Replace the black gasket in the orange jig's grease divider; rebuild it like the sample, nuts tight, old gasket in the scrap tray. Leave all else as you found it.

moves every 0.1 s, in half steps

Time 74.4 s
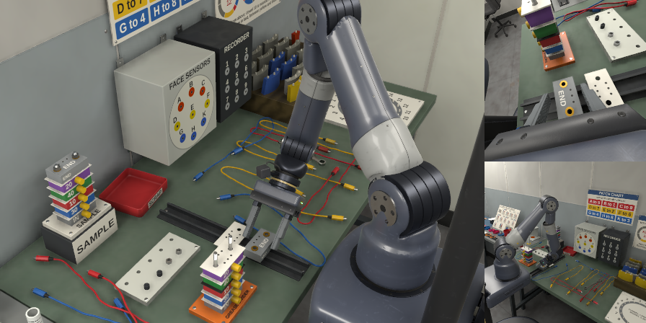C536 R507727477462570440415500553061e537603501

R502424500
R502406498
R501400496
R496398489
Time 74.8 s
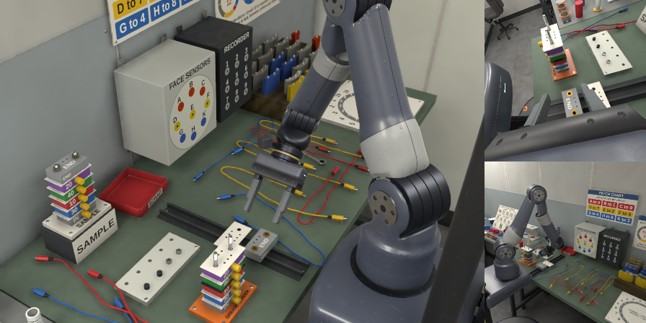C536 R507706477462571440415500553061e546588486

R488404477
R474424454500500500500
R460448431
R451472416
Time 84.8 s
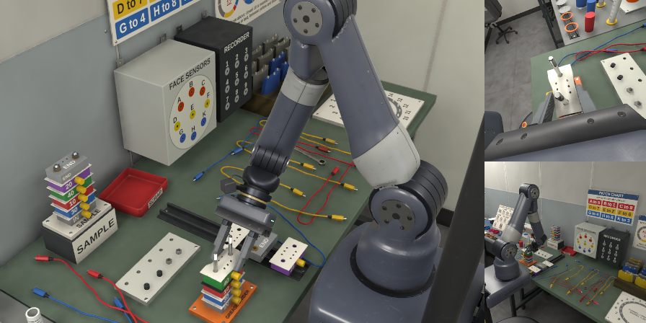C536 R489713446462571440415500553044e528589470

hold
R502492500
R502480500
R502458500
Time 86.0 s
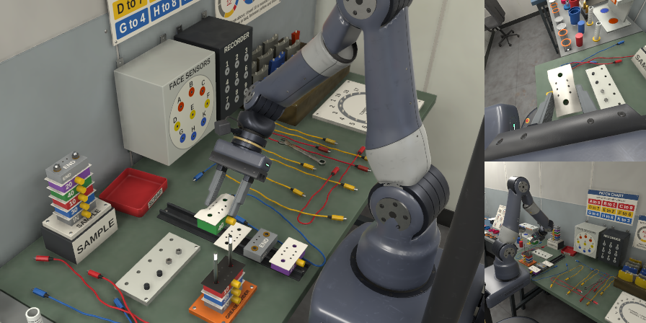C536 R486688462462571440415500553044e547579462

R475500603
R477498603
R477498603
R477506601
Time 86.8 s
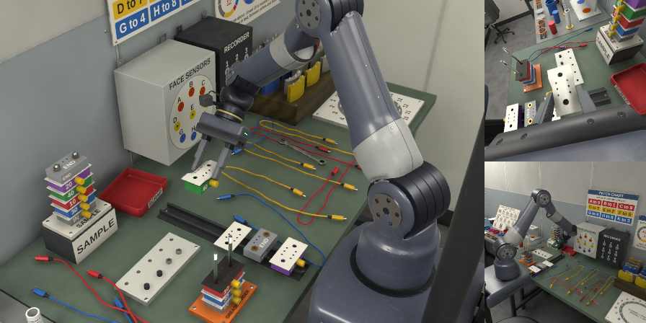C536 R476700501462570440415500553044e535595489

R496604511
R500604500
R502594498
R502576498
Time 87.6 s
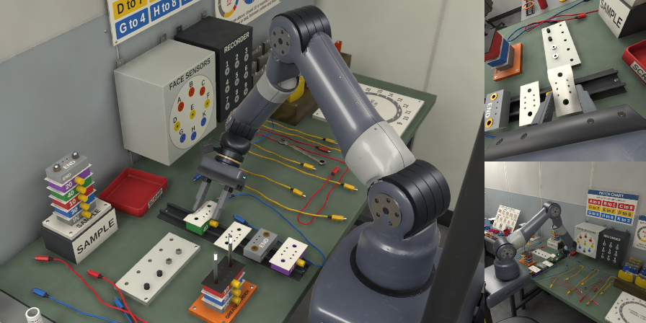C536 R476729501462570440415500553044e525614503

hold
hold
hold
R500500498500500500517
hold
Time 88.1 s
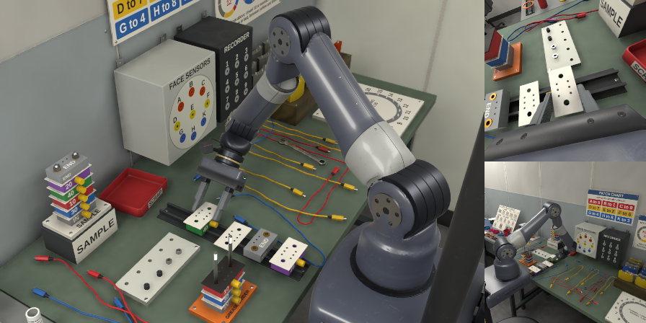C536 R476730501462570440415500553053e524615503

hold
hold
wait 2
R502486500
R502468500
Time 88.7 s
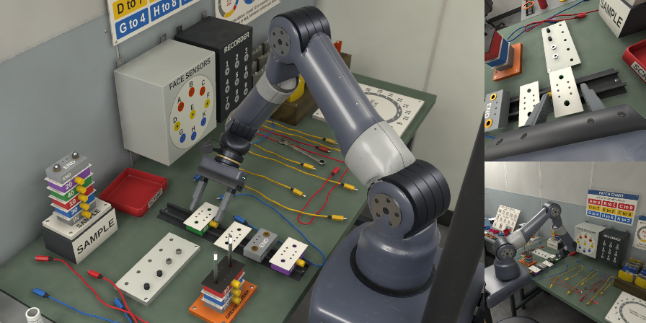C536 R476729501462570440415500553061e525614503

R502440498
R502418498
R502400498
R503396494
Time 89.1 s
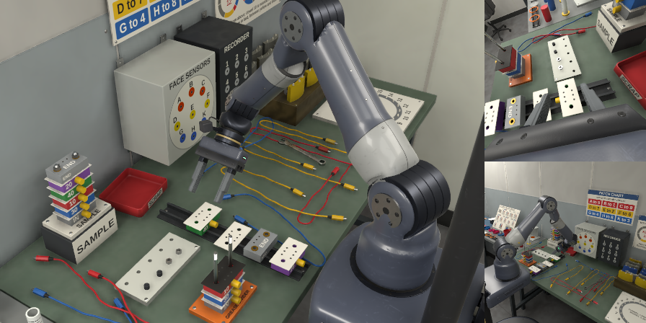C536 R476712502462571440416500554061e530603496

R506396479
R510406459
R517432432
R521464408
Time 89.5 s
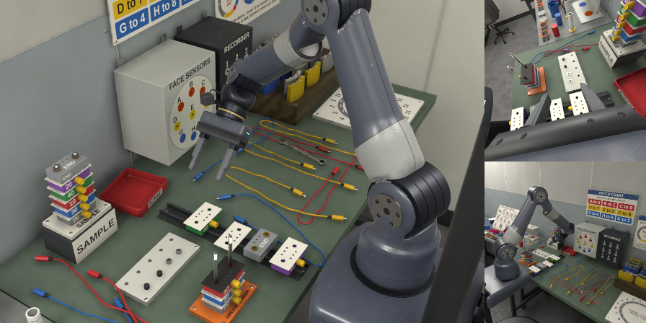C536 R477694495462571440416500553061e538590483

R523484397
R526494395
R526498393
R526500395
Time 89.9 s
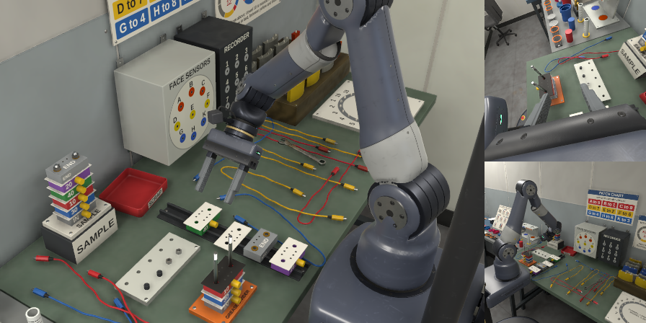C536 R482691473462571440416500554061e543582469

R525500397
R525502401
R521514420
R514534446
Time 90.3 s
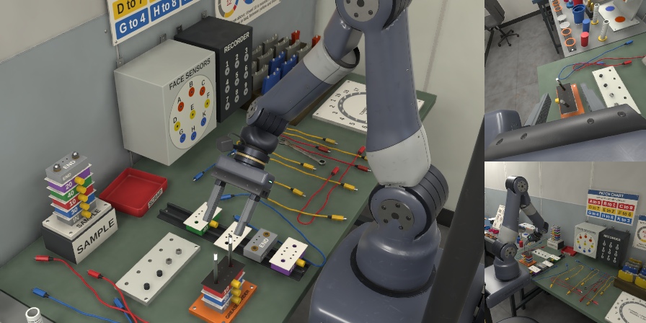C536 R488692449462571440416500554061e547578459

R507564473
R501588492
R500588502
R502572502
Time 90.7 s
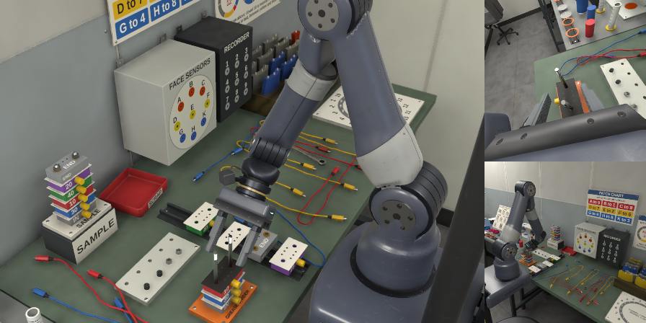C536 R489707445462571440415500553061e531586468

R502550502
R502534500
R500516500
hold
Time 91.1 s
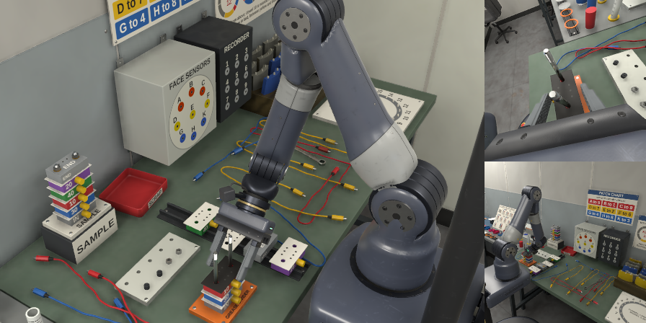C536 R489717445462571440415500553061e524592472

hold
R502498500
R502498500500500500486
hold
hold
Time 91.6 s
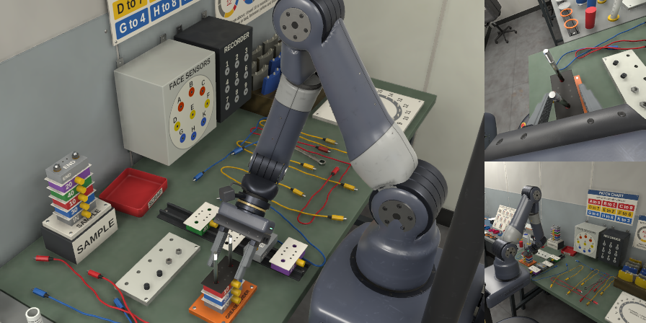C536 R489717445462571440415500553050e524592472

hold
hold
hold
hold
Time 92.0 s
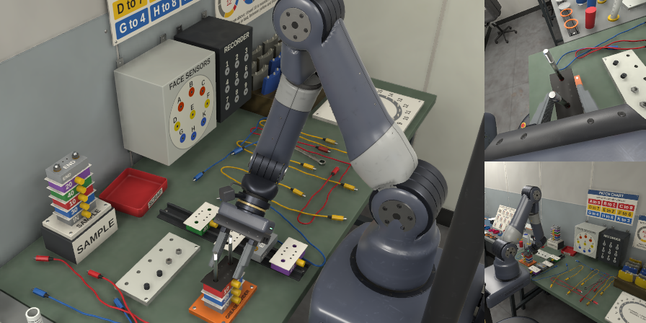C536 R489717445462571440415500553047e524592472

R502500500
hold
R502496500
R502490500
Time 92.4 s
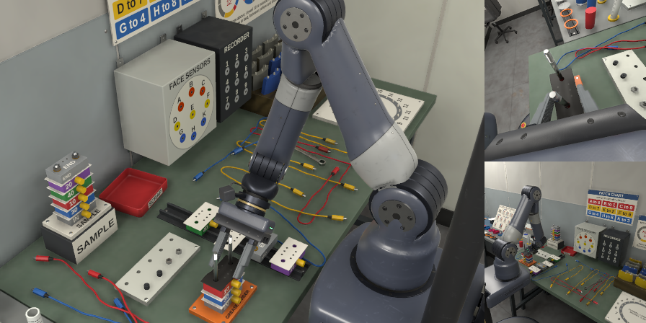C536 R489717445462571440415500553047e524592472

R502488500
R500490500
R500494500
hold
R502498500
hold
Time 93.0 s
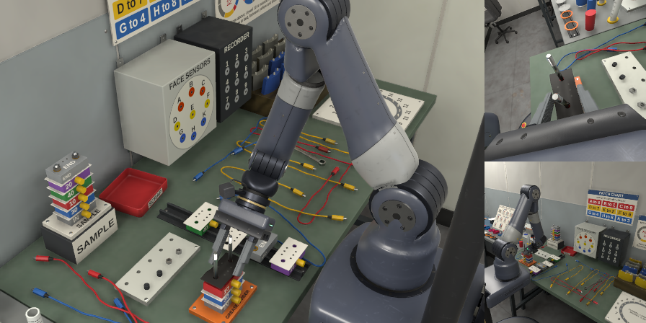C536 R489715445462571440415500553047e526591471

R502498500500498500490
R502496500500498500490
R500492500
hold
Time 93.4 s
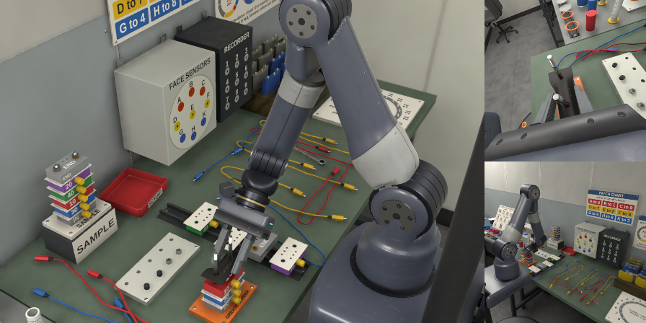C536 R489714445463571440415500553038e527590471

hold
hold
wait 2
R502486500
R502470500
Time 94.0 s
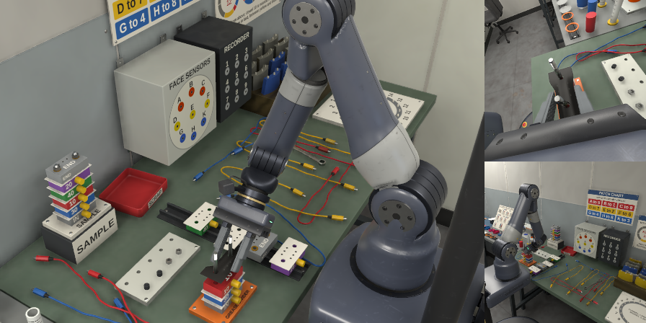C536 R489713445463571440415500553038e528589470

R502452500
R502440500
R502434500
R500434500500502500500
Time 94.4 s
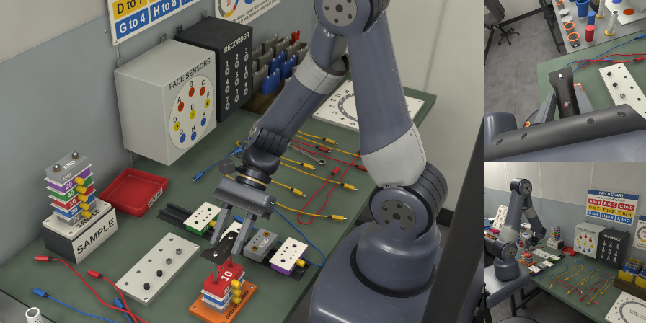C536 R489701445463571440415500553038e539581463

R494438511500506500500
R483448525502512500500
R464470550504522499500
R448492574505534495500
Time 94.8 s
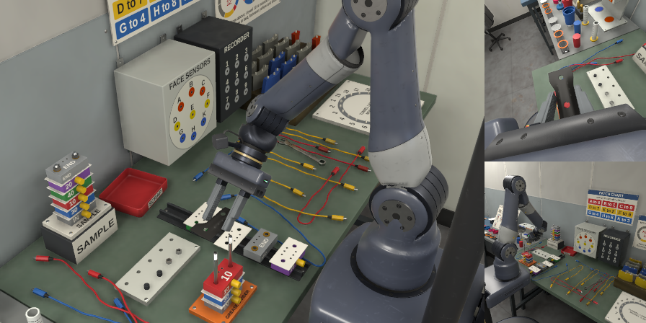C536 R485690451457572445421499561038e549577457

R437500586505540495500
R434500589505542495500
R437500588505542495500
R437500588505542493500
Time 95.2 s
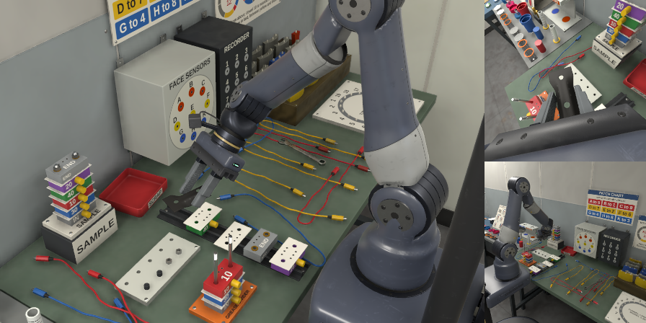C536 R471690470447576463443500582038e545579462

R436500590505542493500
R436500590505542495500
R436500590503542493500
R437500588503542493500
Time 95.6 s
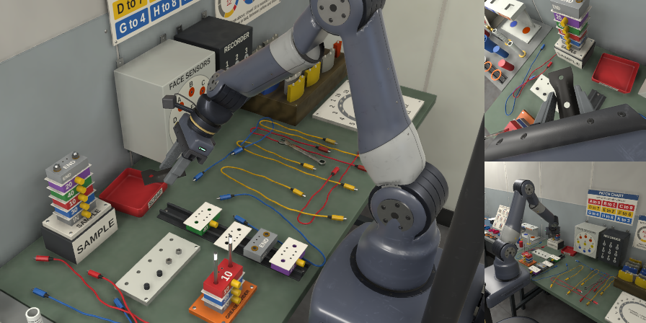C536 R456691490443580482471500596038e538583466

R437500588503542493500
R439498586501542492500
R436498590499544494500
R439502588501542494500
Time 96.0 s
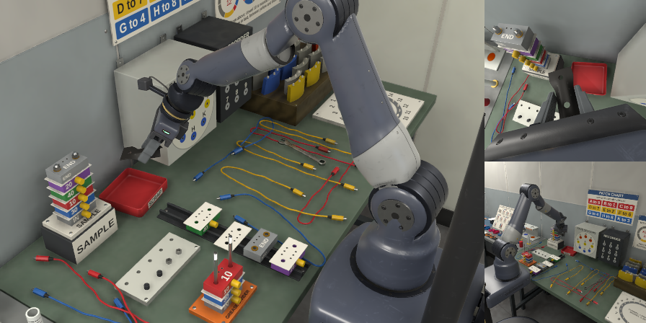C536 R440691512446584503507501600038e529589471

R444520583501540492500
R450540574499536494500
R464568552499526496500
R480590529500514498500
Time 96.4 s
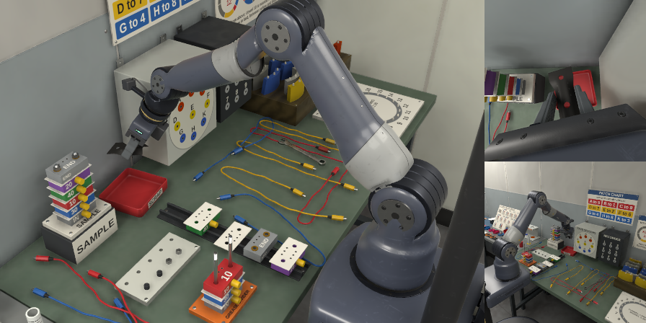C536 R431700525452586514528500596038e517600478

R494604511500506500500
R500606502
R504598499
R504590499
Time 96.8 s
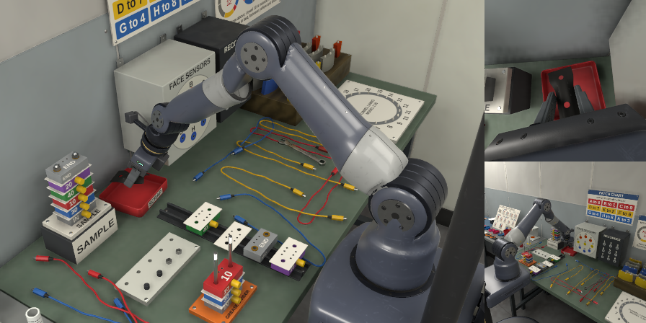C536 R430722527452587515530500595038e509612484

R502566498
R502544498
R500524500
R502516500
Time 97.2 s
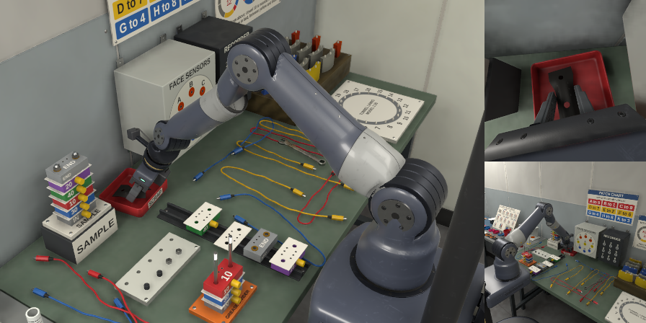C536 R430734527452587515530500595038e505619487

R502508500
hold
hold
hold
R502498498500500500523
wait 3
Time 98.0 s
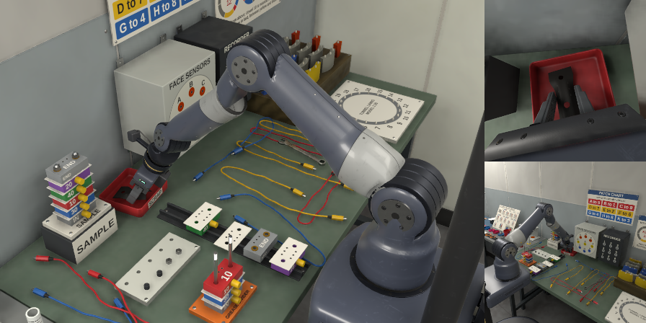C536 R430735527452587515530500595038e505620487

hold
hold
hold
hold
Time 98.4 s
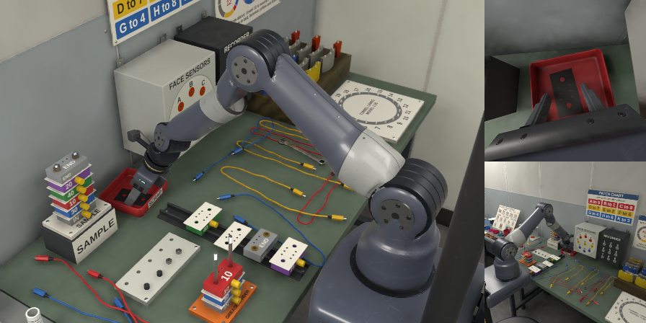C536 R430735527452587515530500595061e505620487

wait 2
R500484500
R502466498
R509440494502496500500
R520422490502488502500
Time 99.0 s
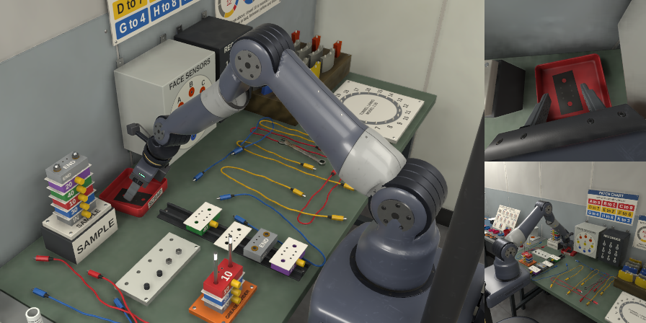C536 R431728526452586515529500596061e507615485

R541430475501474504500
R563454459501462506500
R579474450500452508500
R586490445498448510500
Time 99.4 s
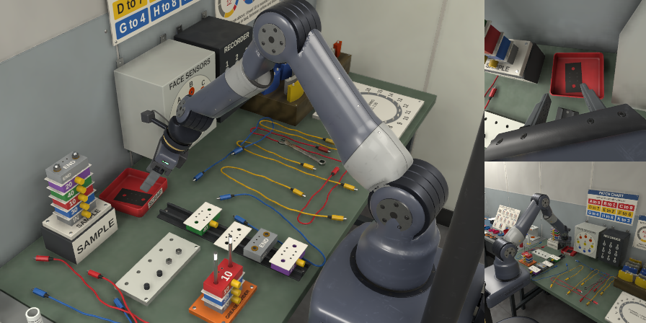C536 R440717520447584505508500600061e518603484

R588498443498444512500
R591500440498442512500
R595500438496442511500
R599498437494438509500
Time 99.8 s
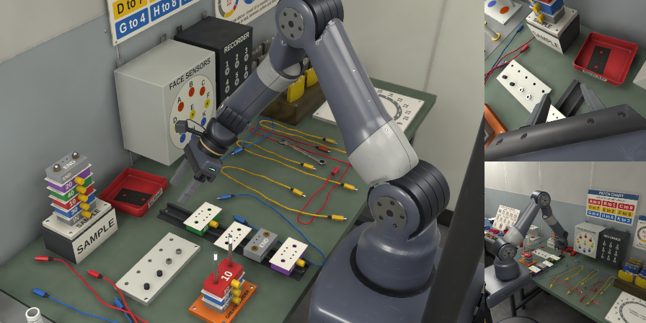C536 R462716505443579477462500593061e527598487

R599500437494438509500
R600502435492438509500
R595510438491442506500
R587526447491448504500
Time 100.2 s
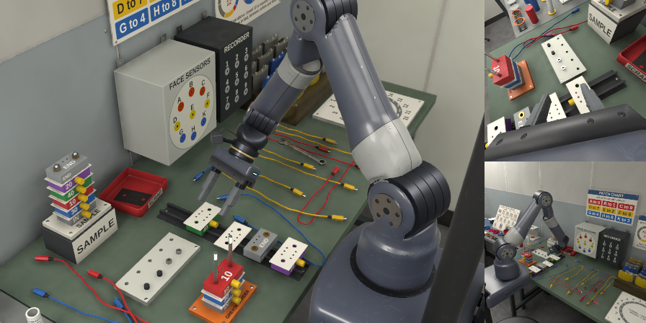C536 R483717492453573450426499568061e533598492

R566534461493460503500
R534534480496478501500
R514526490
R505512497
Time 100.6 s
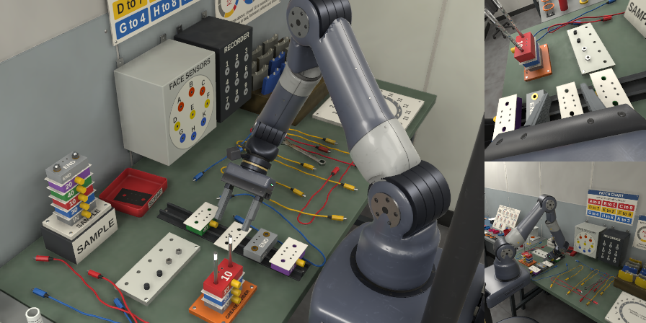C536 R491723487463570440415500552061e532603497

hold
hold
R500510500
R500522498
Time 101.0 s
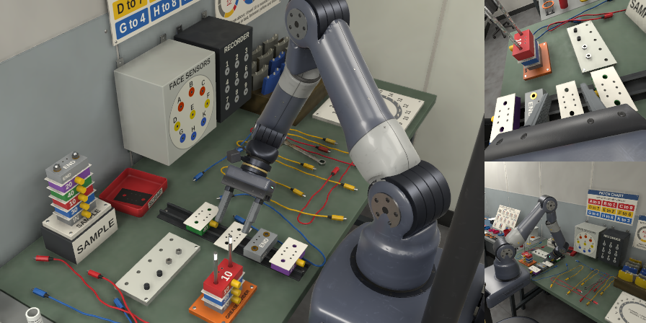C536 R492725487463570440415500552061e531604498

R500532498
R500534500
R500530500
R502522500
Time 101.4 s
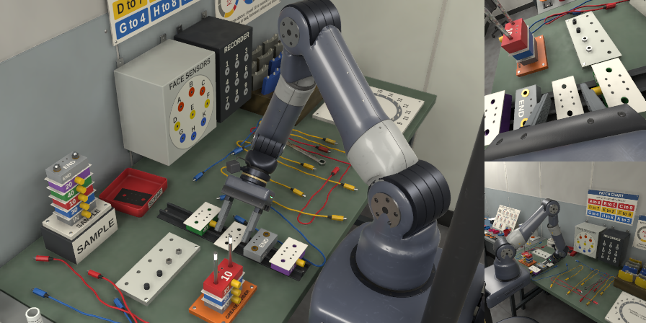C536 R491732486463570439415500552061e528609501

R502512498
hold
hold
hold
R500498500500500500481
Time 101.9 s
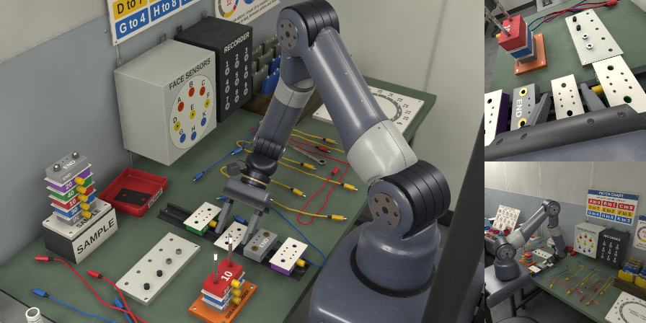C536 R492733486463570440415500552061e528611502

hold
hold
hold
R502500500500500500497
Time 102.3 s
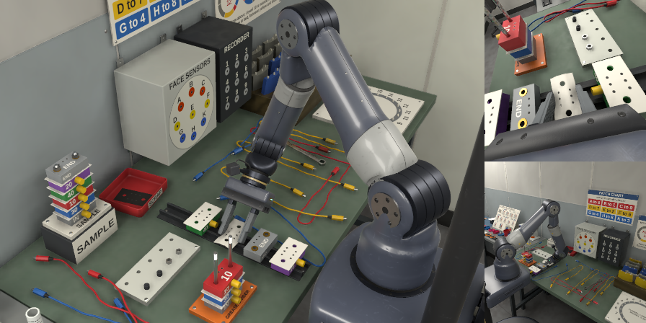C536 R491733486463570440415500552042e528611502

hold
hold
hold
hold
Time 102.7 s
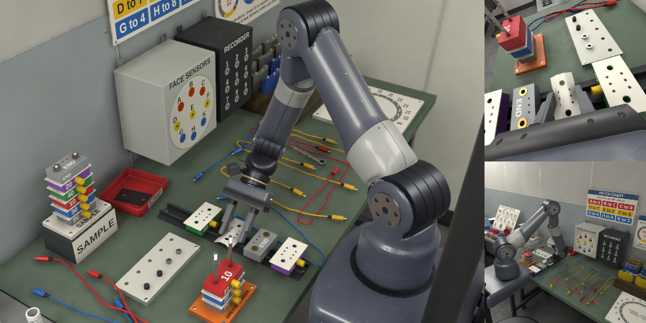C536 R491733487463570439415500552039e528611502

hold
R500498498502500500503
hold
R502492498500500500497
R502478500
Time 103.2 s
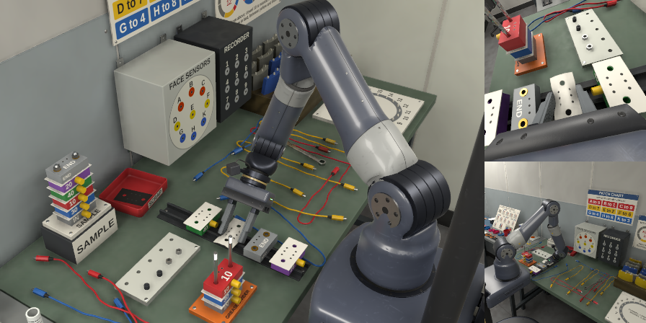C536 R491733486463571440415500552040e528610502

R500454500
R500426500
R502406498
R502394498
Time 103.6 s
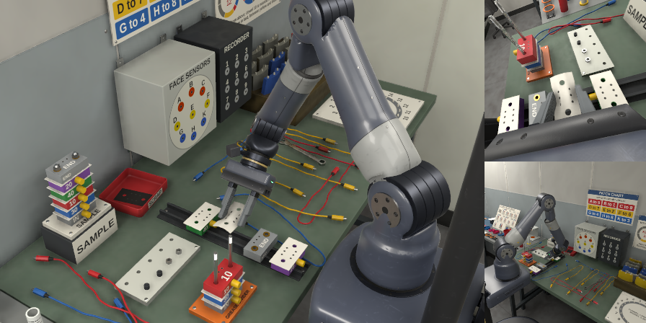C536 R491718487463571440415500552040e534599494

R501392492
R500392480
R496410455
R494438424
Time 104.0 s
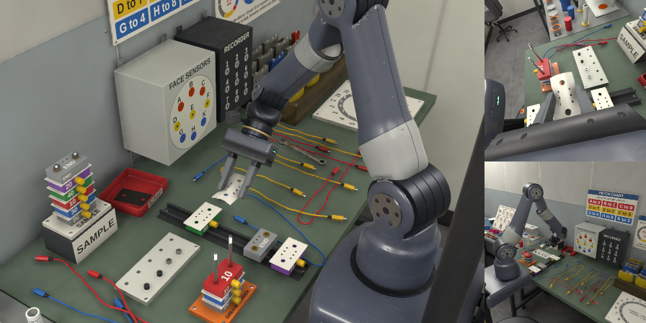C536 R491696482463571440415500552040e543585478

R492466403
R489486394
R490496392
R490500392
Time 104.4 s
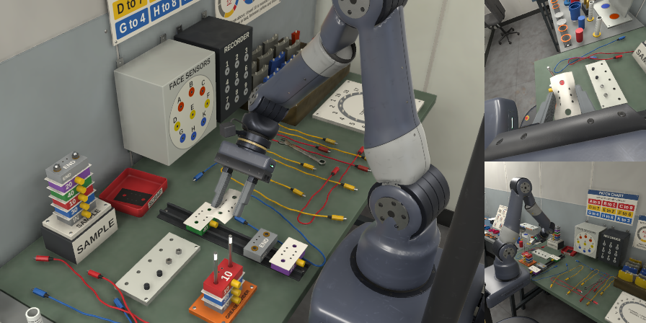C536 R489691459463571440415500552040e547579463

R493506409
R495514430
R498520459
R499526484
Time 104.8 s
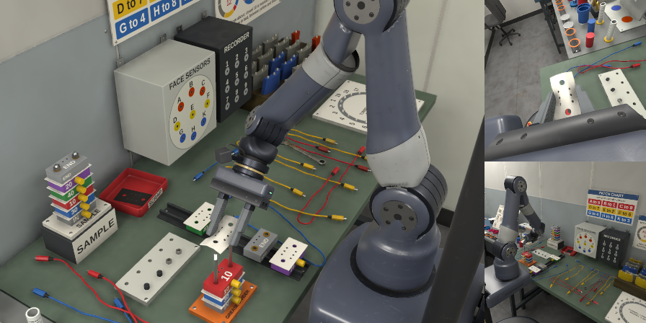C536 R487693444463571440415500552040e545578458

R500522498500502500500
hold
hold
R500500500
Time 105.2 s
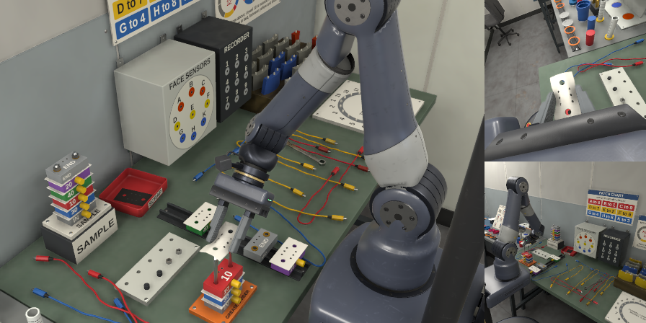C536 R487697443463571440415500553040e543579459

hold
R502502500
R502506502
R502508502
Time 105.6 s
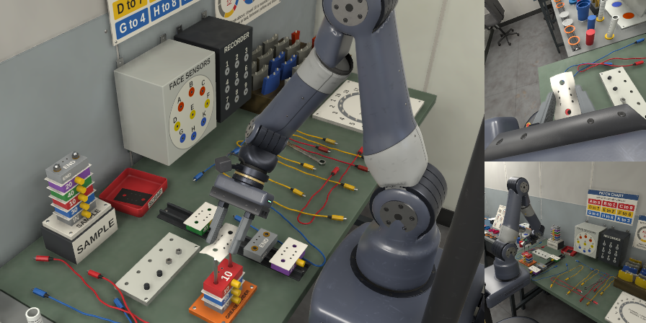C536 R487698443463571440415500553040e542580459

R502510500
R502510500
R500510500
R500508500
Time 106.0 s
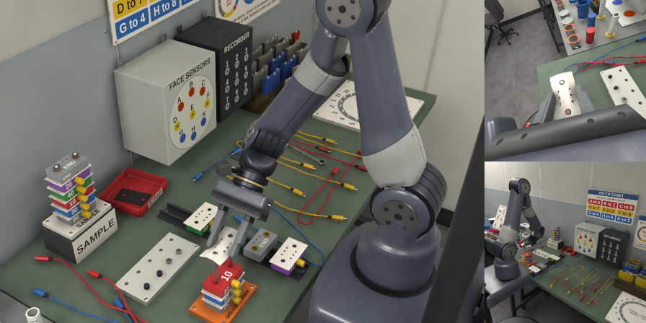C536 R487700443463571440415500553040e539581461

hold
hold
hold
R502510500
R502524500
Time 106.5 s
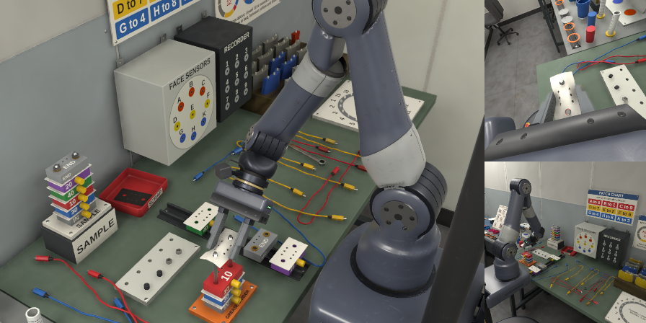C536 R487702443463571441415500553040e538582461

R502536500
R500542502
R500542502
R502540500
